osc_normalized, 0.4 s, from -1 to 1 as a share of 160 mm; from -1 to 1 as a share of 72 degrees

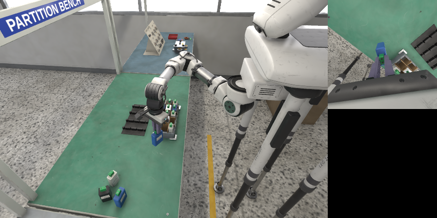R 603 107 213, 0 0 -100, 84 -55 0, 12. Base. Camera 459 695 852, 14 -75 -64, -99 -16 -2

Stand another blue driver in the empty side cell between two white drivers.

[-0.138, -0.674, -0.001, -0.003, 0.003, 0.253, 0.99, 0.000, 0.000, 0.000]
